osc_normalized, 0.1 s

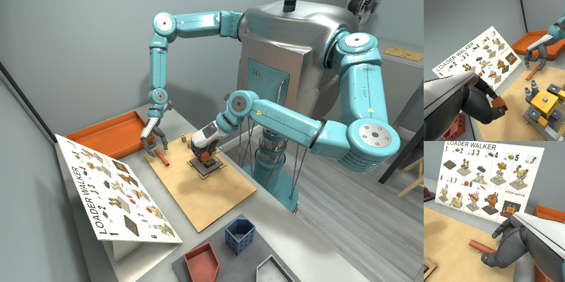R 560 -152 858, -7 53 -85, 100 3 -6, 25, tips 15 19 124, 15 75 125, 6 44 74. L 486 78 979, -5 -20 -98, -97 25 0, 10, tips 15 -29 124, 16 -63 125, 7 -45 63. Base. Camera 736 489 1465, -42 -61 -67, -80 60 -4

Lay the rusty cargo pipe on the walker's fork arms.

[0.000, 0.000, 0.000, 0.000, 0.000, 0.000, 0.47, 0.000, 0.000, 0.000, 0.000, 0.000, 0.000, 0.000, 0.000, 0.000, -0.027, -0.037, 0.040, 0.004, -0.001, -0.188, 1.00, 0.000, 0.000, 0.000, 0.000, 0.000, 0.000, 0.000, 0.000, 0.000, 0.000, 0.000, 0.000]
